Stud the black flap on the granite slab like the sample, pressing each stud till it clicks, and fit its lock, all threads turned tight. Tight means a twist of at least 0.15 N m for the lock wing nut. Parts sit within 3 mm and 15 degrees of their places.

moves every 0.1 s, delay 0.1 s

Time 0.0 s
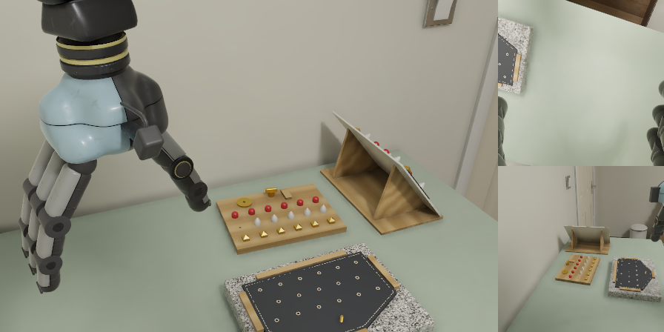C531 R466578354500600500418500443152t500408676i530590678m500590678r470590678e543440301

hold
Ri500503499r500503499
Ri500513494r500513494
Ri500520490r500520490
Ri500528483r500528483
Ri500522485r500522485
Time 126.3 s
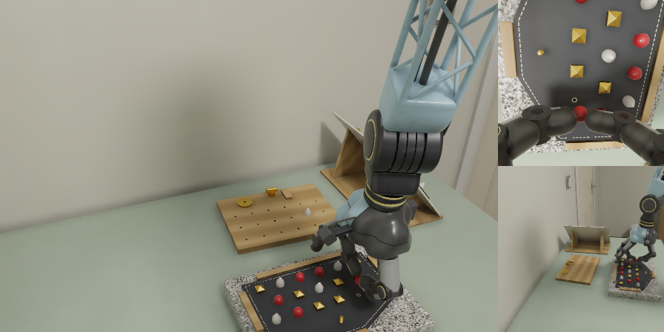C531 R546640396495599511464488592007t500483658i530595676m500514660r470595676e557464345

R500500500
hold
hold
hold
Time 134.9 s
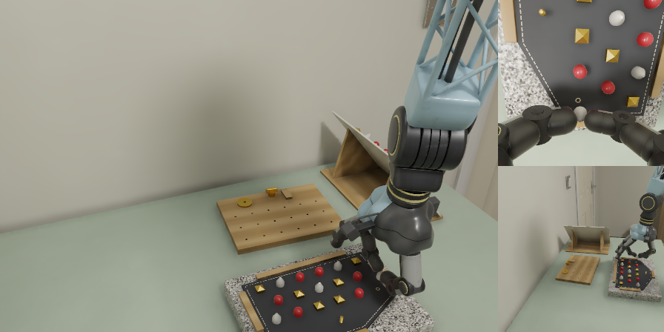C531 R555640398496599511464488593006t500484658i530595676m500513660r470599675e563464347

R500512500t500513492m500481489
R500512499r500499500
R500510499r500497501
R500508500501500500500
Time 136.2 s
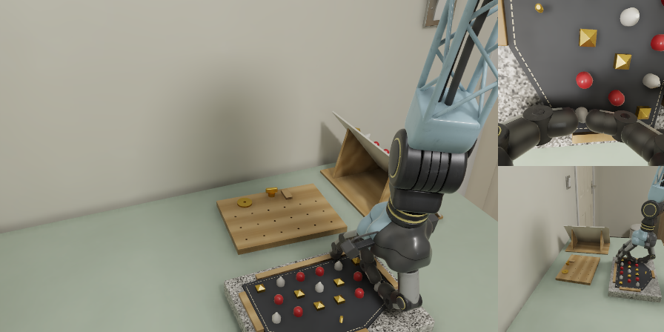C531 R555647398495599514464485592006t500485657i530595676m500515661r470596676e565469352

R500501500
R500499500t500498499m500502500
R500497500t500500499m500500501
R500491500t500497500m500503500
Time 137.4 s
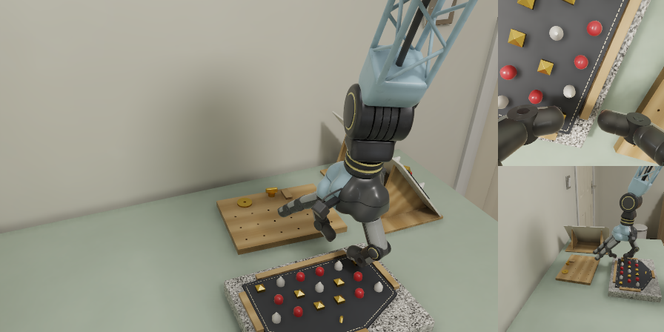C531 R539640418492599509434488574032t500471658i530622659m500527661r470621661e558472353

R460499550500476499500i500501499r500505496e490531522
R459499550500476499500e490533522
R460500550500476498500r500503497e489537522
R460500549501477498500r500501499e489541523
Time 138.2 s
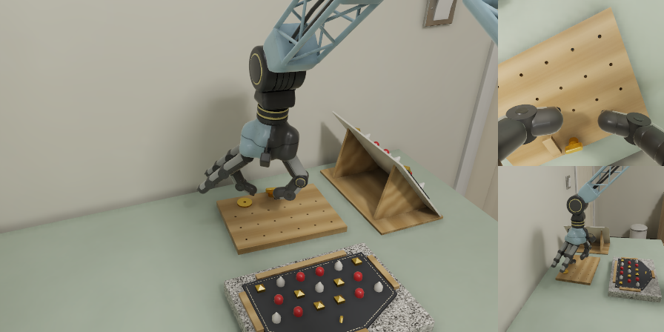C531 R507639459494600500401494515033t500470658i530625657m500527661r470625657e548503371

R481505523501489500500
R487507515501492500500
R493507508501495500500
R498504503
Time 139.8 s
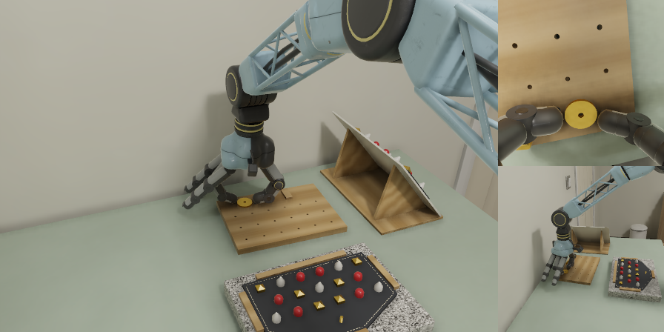C531 R498653470495600500400495495033t500470658i530625657m500527661r470625657e542526378

Rt500505500m500494500
Rt500505500
Rt500504500m500494500
Rt500503500m500494499
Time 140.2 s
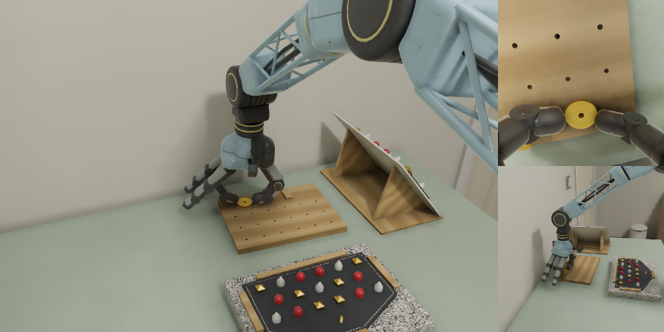C531 R498653470495600500400495495025t500474658i530625657m500522661r470625657e542526378

Rt500503500m500494500
Rt500503500m500495500
Rt500504500m500495500
Rt500504500m500495500
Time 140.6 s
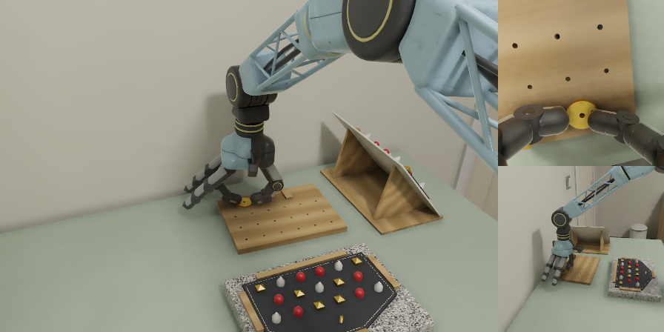C531 R498653470495600500400495495016t500477658i530625657m500516660r470625657e542526378

Rt500505500m500495500
Rt500505500m500495500
Rt500505500m500495500
Rt500505499
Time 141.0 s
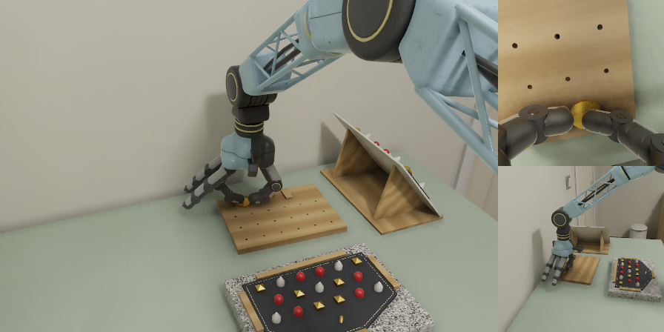C531 R498653470495600500400495495006t500481659i530625657m500510660r470625657e542526378

Rt500505499
Rt500505499
Rt500505500
Rt500501499m500498499
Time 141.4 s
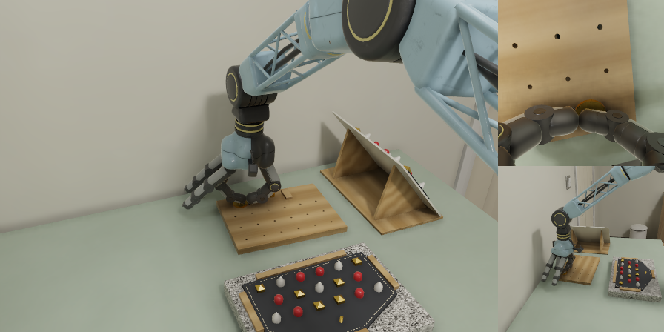C531 R498653470495600500400495495000t500486658i530625657m500507660r470625657e542526378

Rt500501498i500495504m500496498r500495504
Rt500501498i500493506r500493506
Ri500493506r500493506
Rt500502499i500493506r500492506
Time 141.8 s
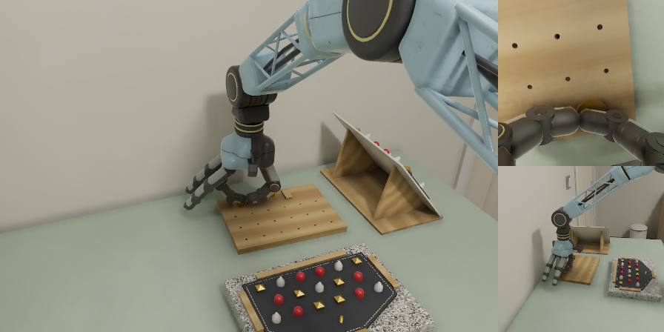C531 R498653470495600500400495495000t500487658i530621660m500507660r470621660e542526378

Ri500493505
Ri500496503r500495503
Rr500497502
R500498500t500497499i500503497m500503499r500501499
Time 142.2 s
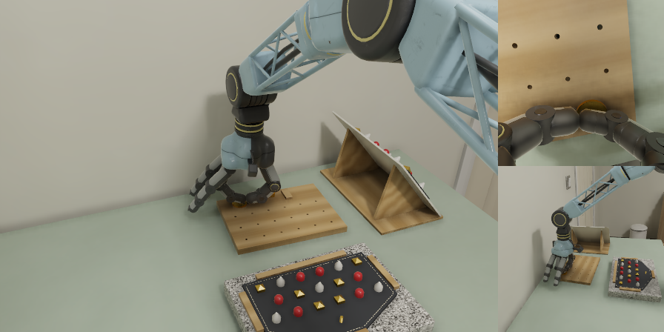C531 R498653470495600500400495495000t500487658i530613666m500507660r470613666e542526378

R500495500t500489501i500508494m500514500r500508494
R498492500t500484501i500511491m500520500r500511492
R497492500t500485502m500518501r500510493
R496493500r500506495
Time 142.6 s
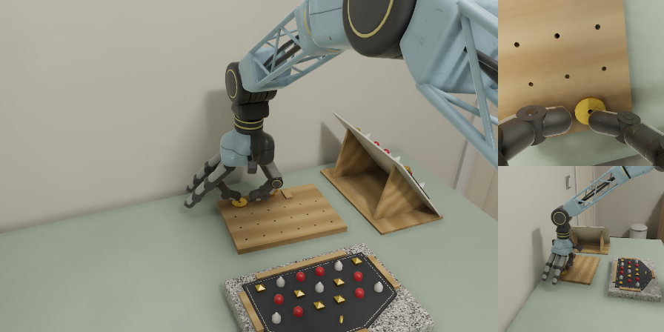C531 R497651470495600500400495495021t500476659i530622660m500521660r470621660e542525378

R496495500t500495500
R495496500
R495497500t500500499
Rt500500499
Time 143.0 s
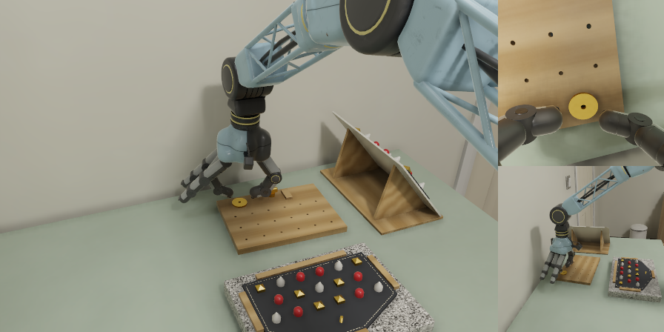C531 R495649470495600500400495495035t500470659i530624657m500528660r470623659e542524377

R498500499
hold
hold
hold
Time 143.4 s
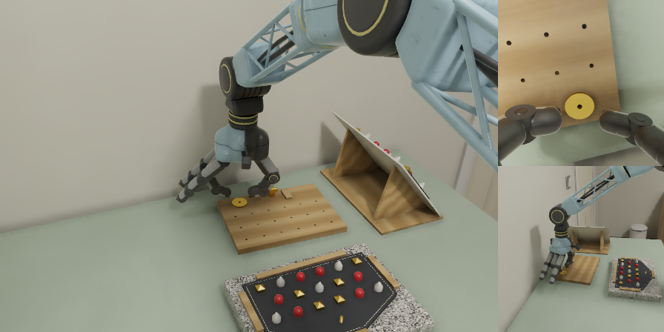C531 R495649470495600500400495495035t500470658i530624657m500528660r470623659e541524377

hold
R501502500
R501504500
R501506500500501500500
R500506500
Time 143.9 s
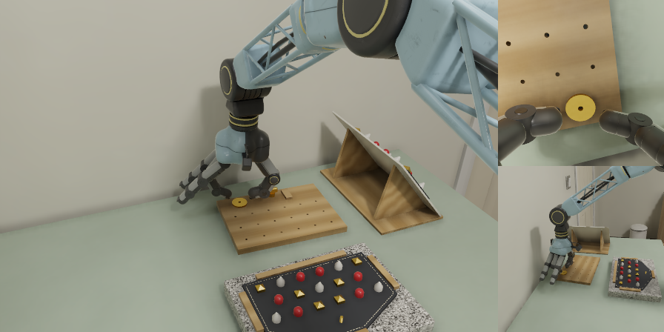C531 R495650470495600500400495495035t500470658i530624657m500528660r470623659e541525377

R500506500
R500504500
R500503500
R500502500
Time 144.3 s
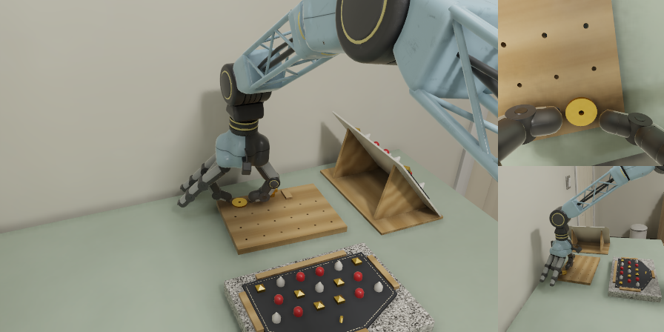C531 R495652470495600500400495496035t500470658i530624657m500528660r470623659e541526378

R500502500
R500502500
R500502500
R500502500
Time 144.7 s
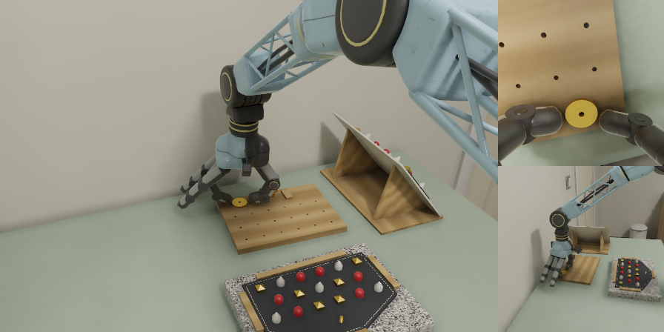C531 R495653470495600500400495496035t500470658i530624657m500528660r470623659e541527378

R500502500
R500502499
R500502499
R500500500
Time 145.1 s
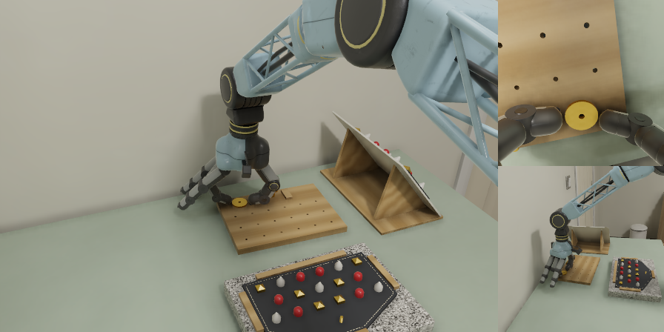C531 R495654470495600500400495496035t500470657i530624657m500528660r470623659e541528378

hold
hold
Rt500500501
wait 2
Rm500499500r500502498
Rt500504500m500495499
Rt500505500
Rm500495500
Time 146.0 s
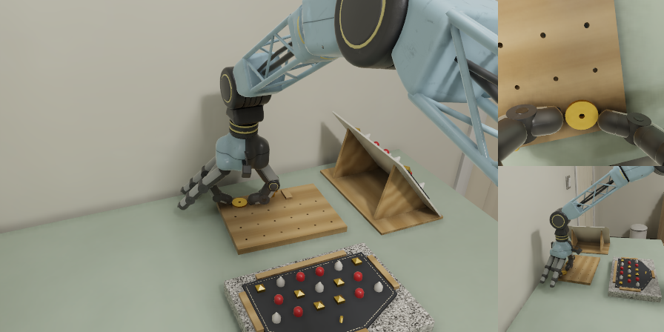C531 R495654470495600500400495496031t500471658i530624657m500526660r470622659e541528378

Rt500503500m500495500
Rt500503500m500495500
Rt500503500m500495500
Rt500499499i500499501m500498499r500502498
Rt500500499i500495505m500497498r500499501
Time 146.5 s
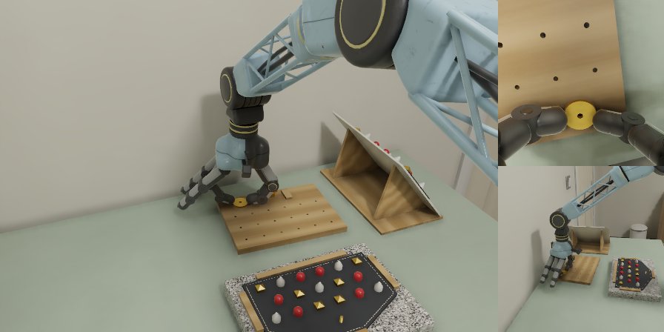C531 R495654470495600500400495496023t500475658i530624657m500521661r470622659e541528378

Rt500502499i500493506m500495498r500497502
Ri500493506r500497503
Rr500497502
Ri500496503m500496498r500495504
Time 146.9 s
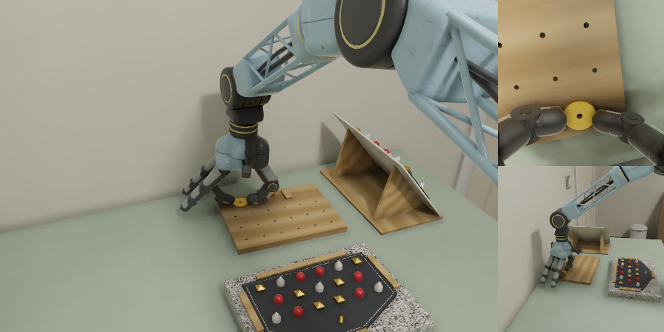C531 R495654470495600500400495496023t500474658i530618662m500521661r470619662e541528378

hold
R500499500r500495503
R500497500i500497502r500498501
R500491500500499500500r500498501
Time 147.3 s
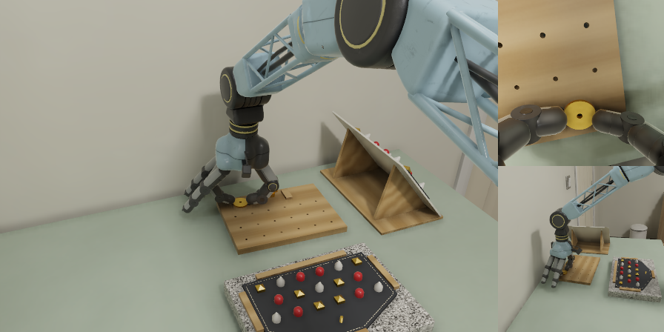C531 R495654470495600500400495496023t500474658i530615665m500521661r470614666e541528378

R500484499i500497502r500498501
R504473491500496500500
R509465480499492500500
R516469468499489500500
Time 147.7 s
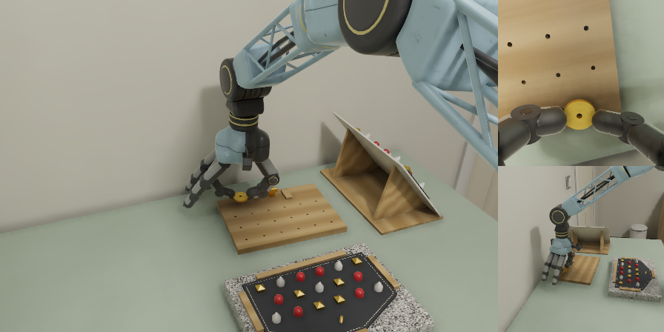C531 R495648469495600500400495493023t500474658i530612667m500521660r470611667e542522377

R521483457499489500500
R524494450499488500500
R527497444499487500500
R529498440499486500500
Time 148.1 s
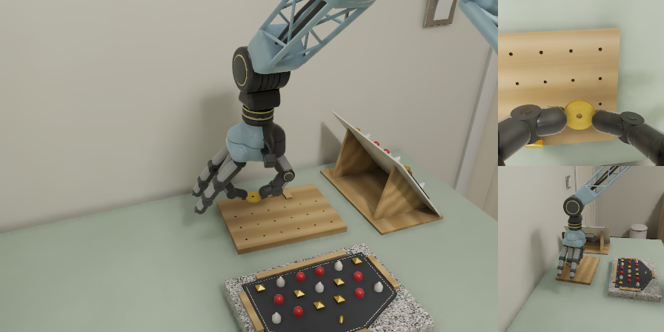C531 R503639452495600499403495477023t500474658i530612667m500521660r470610668e549500371

R529499437499486500500
R529500437499486500500
R530500437499486500500
R530500438499485499500
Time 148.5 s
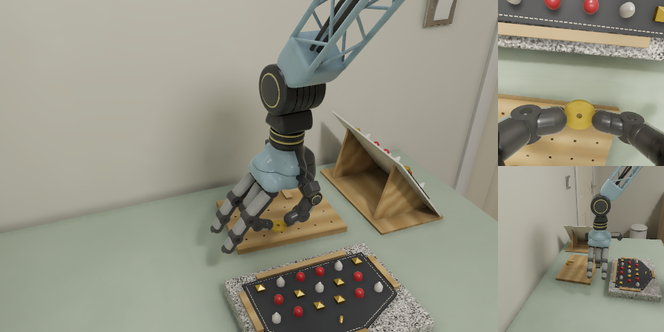C531 R515639427495600499409495458023t500474658i530611667m500521660r470610668e559483362

R530500438499485499500
R528500439499486500500
R526500444499488500500
R523501451499489500500
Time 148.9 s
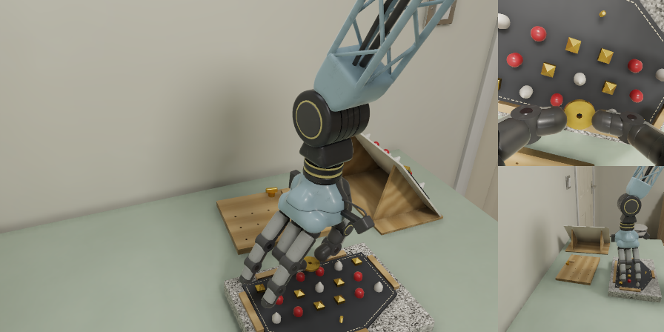C531 R527639401495600498420495440023t500474658i530611667m500521660r470610668e566470354

R518503461498491499500
R514505471498493499500
R509506482499495500500
R505506490
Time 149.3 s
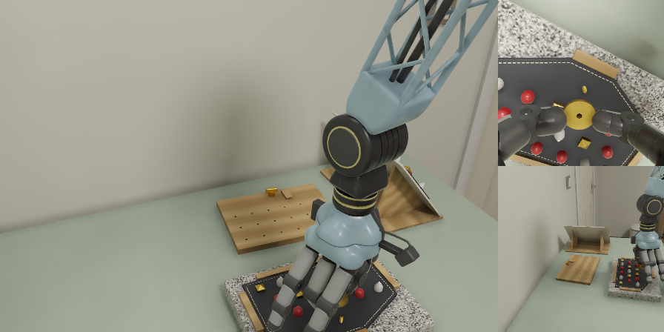C531 R535640384496600496429495430023t500474658i530611667m500521660r470610668e569465349

R502504495
hold
hold
hold
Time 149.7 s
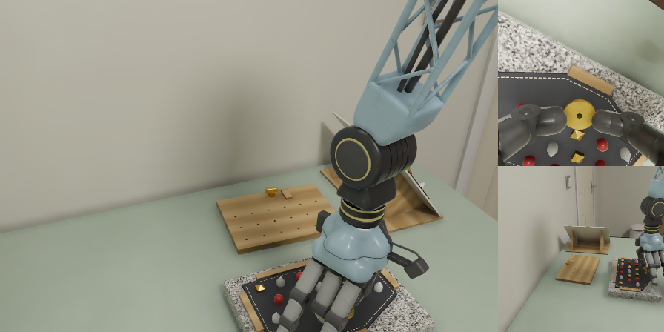C531 R536641381496600496431494428023t500474658i530611667m500521660r470610668e570466349

hold
R500502501
R500504501
R500506500
R500506500
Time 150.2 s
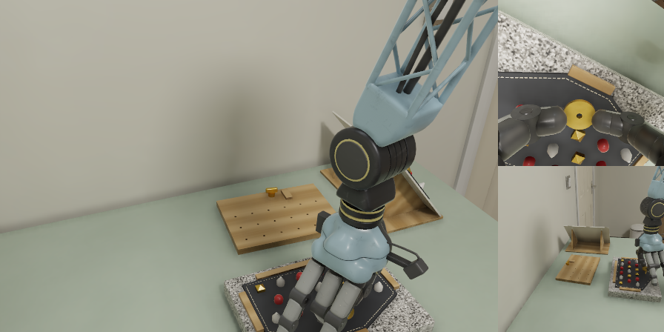C531 R537642381496600496431494428023t500474658i530611667m500521660r470610668e569466350

R500505500
R500505500
R501506500
R500506500
